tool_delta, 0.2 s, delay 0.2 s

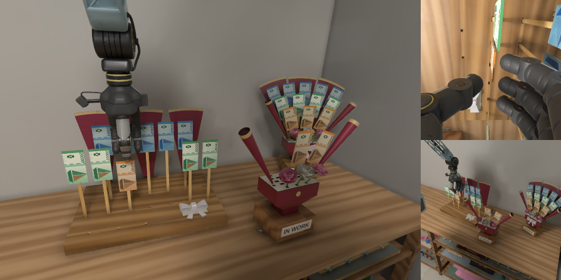R -229 240 598, -2 100 7, -30 -7 95, 18, tips 0 -22 176, 30 19 178, 0 20 178, -30 19 178. Base. Camera 490, 1 33 94, 100 -3 0

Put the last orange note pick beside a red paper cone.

R508503507500500501500t500500500i500500500m500500500r500500500 B500500500
